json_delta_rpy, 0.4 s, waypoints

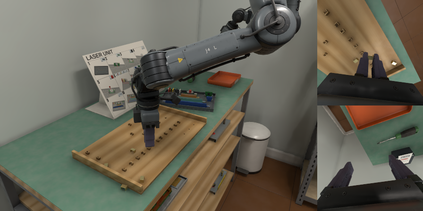R 397 -400 203, 48 -1 -88, 1 100 0, 94. L 159 531 77, 0 1 -100, -77 64 0, 15. Base. Camera -256 975 499, 58 -69 -44, -76 -64 0

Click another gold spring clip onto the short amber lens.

{"right": {"position": {"x": 0.1, "y": -0.7, "z": 0.3}}, "left": {"position": {"x": 59.4, "y": -129.7, "z": 1.7}, "rotation": {"roll": -0.4, "pitch": 0.0, "yaw": -7.4}, "grip": 0.00}, "base": {"forward": 0.0, "left": -0.1, "turn_left": 0.0}}
